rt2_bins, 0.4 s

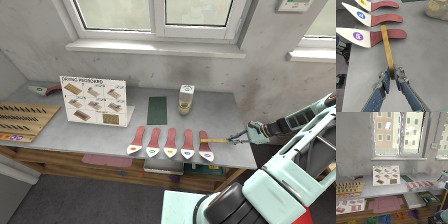R 435 -181 43, 11 60 -80, 98 9 20, 13. Base. Head 6 49. Camera -3 143 757, 66 7 -75, 10 -99 0

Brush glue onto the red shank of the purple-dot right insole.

0 105 126 121 127 111 128 239 128 128 128 128 128
